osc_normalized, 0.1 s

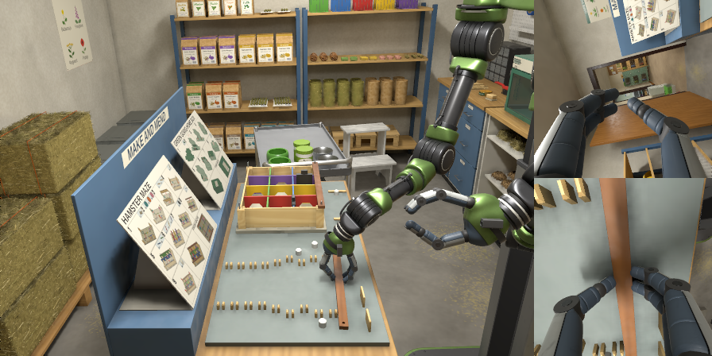R 539 98 892, -3 0 -100, -100 9 3, 18, tips 0 -17 144, 12 18 146, -12 18 146. L 478 510 1322, 99 -16 0, 5 33 -94, 12, tips 0 15 145, 12 -14 147, -12 -14 147. Base. Camera 723 1192 1710, 2 -91 -40, -100 0 -4

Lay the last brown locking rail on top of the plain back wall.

[0.001, 0.001, 0.021, 0.000, 0.000, 0.000, 0.95, 0.000, 0.000, 0.000, 0.000, 0.000, 0.000, 0.000, 0.000, 0.000, 0.000, 0.000, 0.000, 0.000, 0.000, 0.000, 0.81, 0.000, 0.000, 0.000, 0.000, 0.000, 0.000, 0.000, 0.000, 0.000, 0.000, 0.000, 0.000]
